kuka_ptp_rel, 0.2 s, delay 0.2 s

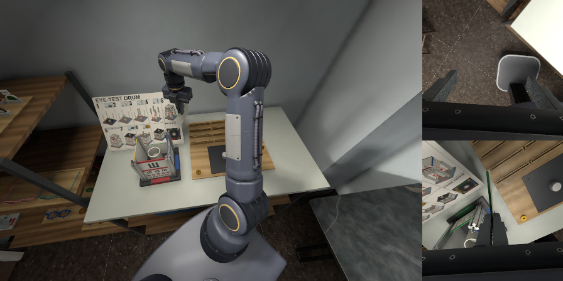R joints 6 28 1 76 -21 75 61, 524 -317 1117, 0 0 -100, -87 -49 -1, 2. L joints 5 9 -1 90 -20 79 -2, 423 331 1174, 0 0 -100, 0 -100 0, 110. Torso joints 595. Base. Head -42 52. Camera 28 -51 1602, 46 -41 -79, -67 -74 0

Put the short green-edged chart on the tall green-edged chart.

R: PTP_REL {A1 -6.59, A2 3.25, A3 -3.10, A4 -4.24, A5 1.88, A6 2.41, A7 21.54}
R: GRIP(0.0)
